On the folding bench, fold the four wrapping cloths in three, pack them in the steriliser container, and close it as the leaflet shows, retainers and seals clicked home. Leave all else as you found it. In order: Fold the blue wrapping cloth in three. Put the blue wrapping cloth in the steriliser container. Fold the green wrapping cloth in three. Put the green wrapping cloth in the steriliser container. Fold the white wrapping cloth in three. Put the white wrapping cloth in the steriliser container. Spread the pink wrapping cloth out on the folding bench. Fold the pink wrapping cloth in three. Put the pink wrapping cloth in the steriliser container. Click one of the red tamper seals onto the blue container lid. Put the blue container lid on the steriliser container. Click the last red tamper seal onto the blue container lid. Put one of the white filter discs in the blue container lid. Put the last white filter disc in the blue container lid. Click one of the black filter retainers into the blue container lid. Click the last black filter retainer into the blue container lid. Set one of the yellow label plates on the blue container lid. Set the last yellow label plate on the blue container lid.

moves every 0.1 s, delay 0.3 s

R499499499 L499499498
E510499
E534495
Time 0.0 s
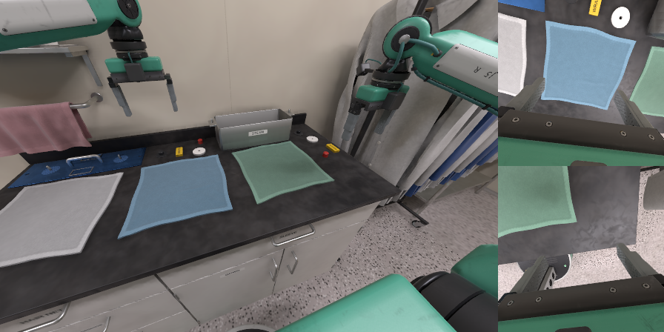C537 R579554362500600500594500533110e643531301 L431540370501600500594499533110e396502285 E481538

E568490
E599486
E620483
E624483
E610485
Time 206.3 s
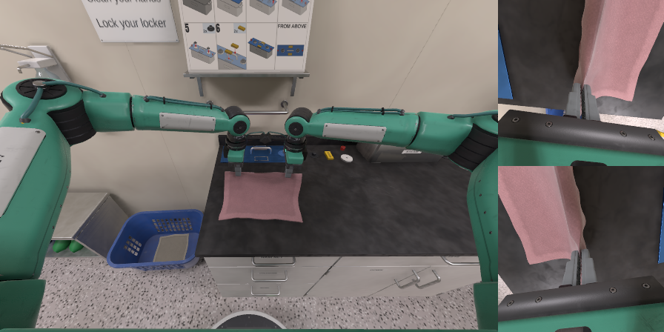C541 R536611366500600501505499600004e616542320 L489610369500600501496501400004e407531329 E500541

R499507488506500501500 L500507488506500500500
R499505487508500500500 L499505486508500500500
R498504485509500499500 L498504485509500500500
R498503485509500500500 L498503485510500500500
R498503486510500500500 L498503485510500500500
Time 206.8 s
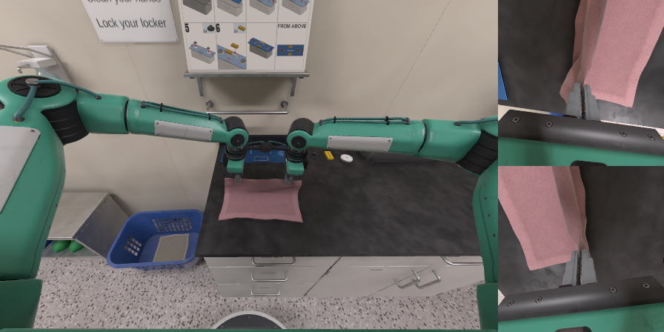C541 R535616360499599511505489599004e620543318 L488615363500599511495510401004e406529327 E500541

R499504485510500500500e503498497 L499504485509501500500
R498505484510500500500e502498498 L499505485509501499500
R498504485509500500500e502503499 L499505485510500499500
R499506485509500500500 L499505484510500500500
R499508485510500500500 L499506485509500500500e507497501
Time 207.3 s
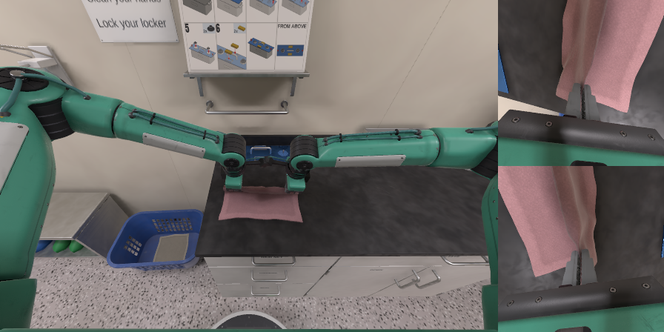C541 R535618353500596528505472596004e623543316 L488617356500596528494528404004e405526326 E500541

R499509484510500499500 L498508485509500500500
R498508485509500499500 L499508485509500500500
R498508486509500500500 L499509485509500500500
R498510487509500500500 L499510486509500500500
R499511487509500500500 L498511487509500500500
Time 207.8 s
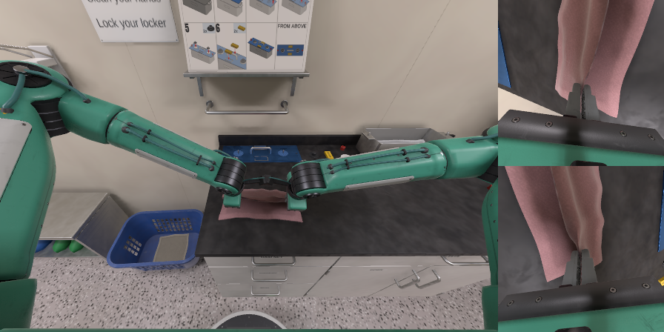C541 R534622345500590544505456589004e623547316 L487621348500590544495544410004e408525327 E500541

R499510488508500500500 L498511488508500500500
R499506492 L499506492505500500500
R499502496
hold
hold
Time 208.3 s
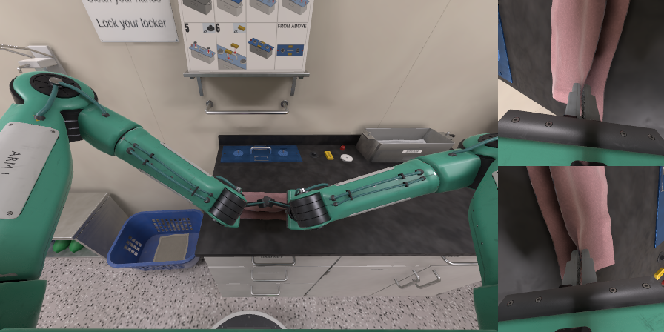C541 R534628339500582557505443582004e621553318 L487627341500582557495557418004e413531330 E500541

hold
R499498498 L500499497
R499498496501500499500e499498502 L500499495
R499498496e496497503 L500499494
R500499496 L499498494
hold
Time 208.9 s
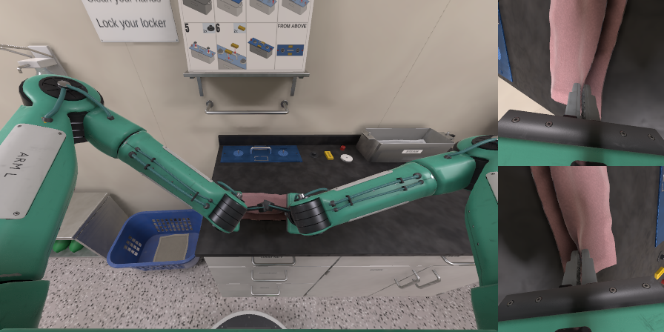C541 R534628338500582557505443582004e621553319 L487627340500582557494557418004e413531330 E500541

L500500498
hold
hold
R499498498500499500510 L499499499500499499510
R499498497500499500513 L499499499500499499513
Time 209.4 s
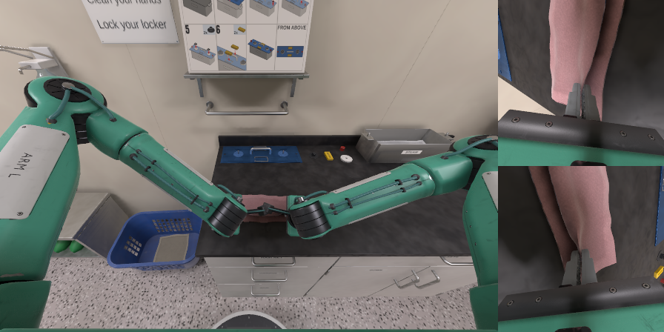C541 R534629337500582558505442582004e620554319 L487628339500582557494557418004e414532331 E500541

R499499497
R499499497500500500508 L500498498501500500508
R499499497
R499498497500500500505 L499498498499500500505
R499495494497500500500 L499495495496500500500
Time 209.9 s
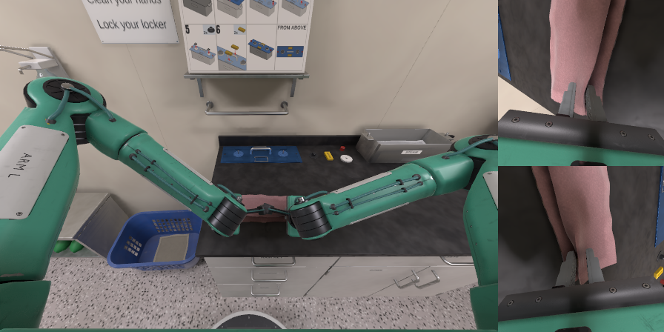C541 R534629337500582557504443582025e621553319 L487627339500582557496557418025e414532331 E500541

R499491492494500500505 L499491492494500500505
R500490491492500500500 L499490491493500500500
R500490491491500500500 L499490492491500500500
R500493497489500500500 L499493498489500500500
R501495504486500500503 L498495504486500500503
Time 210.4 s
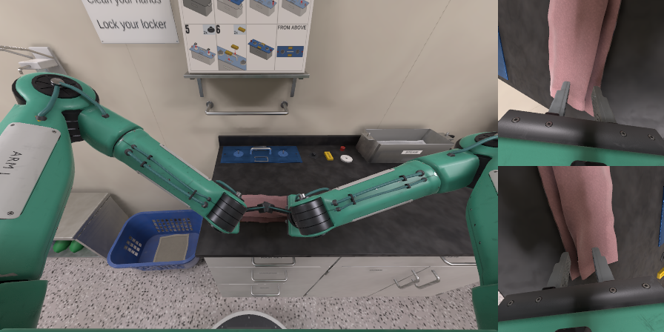C541 R534626334500586551504449586035e621551318 L487624336500586551496551414035e411529329 E500541

R502496508485500500500 L497497507485500501500
R501496508485500500500 L498497507485500500500
R502497507485500500500 L498497507485499500500
R501496506486500501500 L497497507485499500500e493503497
R500497503491500501500e499496500 L499497504491500500500e496502498
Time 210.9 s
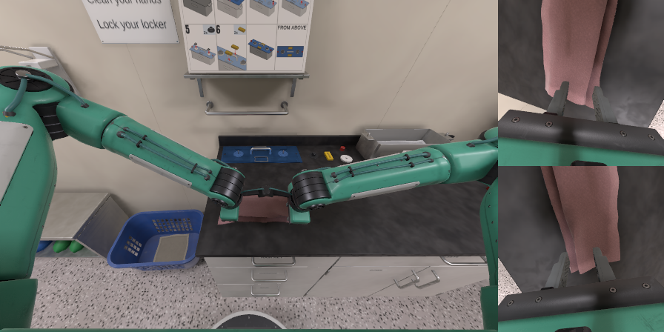C541 R534623335500596528504472596038e624546316 L486622338500596528495528404038e404527326 E500541

R500498500497500500503 L500498500497500500503
hold
hold
hold
hold
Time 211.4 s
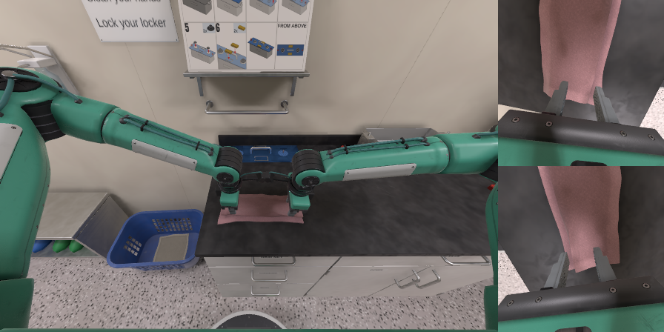C541 R535621337500599514504486599041e624544315 L486620340500599514496514401041e402527325 E500541

R500505500499500500500 L499505498
R499510500499499500503 L498510497500499500503
R499513500499498499500 L498512497499498499500
R499513500499498499505 L499512497499498499500
R499512501499498500500 L499512497
R499511501500498500500 L499511496500499500500
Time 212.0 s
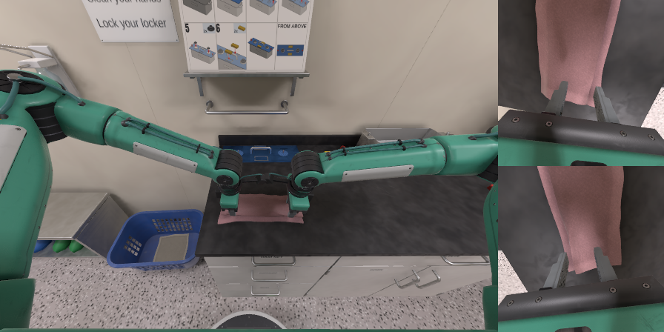C541 R535625337500599513503487599041e623546316 L485623339500599514497514401044e402529326 E500541

R500507500 L499507497
L499501499500499500503
L500499499
L500499499
hold
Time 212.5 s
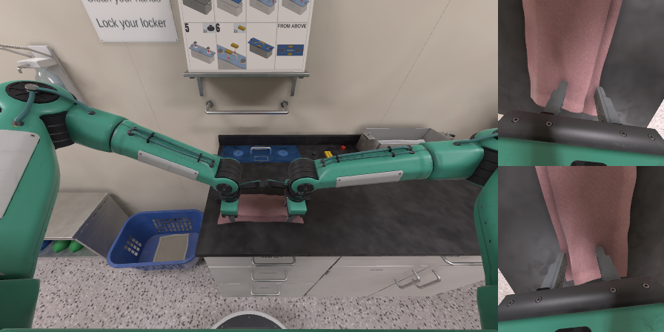C541 R534630338500599512500488599046e623549317 L485629338500599513499513401044e403532327 E500541

hold
R499500499
R499501499 L500501499
L500502499
R500502499 L500502499
R500502499 L499502500
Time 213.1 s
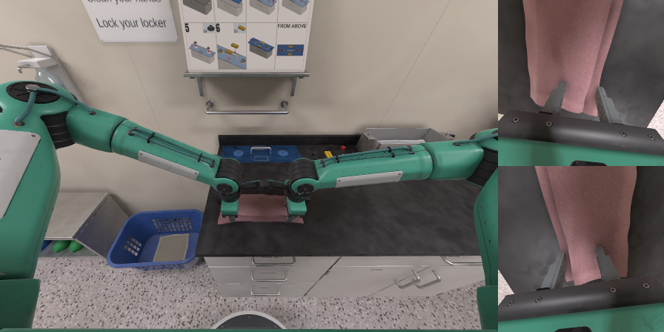C541 R534630338500599512500488599046e623549317 L485629338500599513500513401047e403532327 E500541

R500502499 L499502500500500500497
L500502499
L500502499
R500502499 L500502499
hold
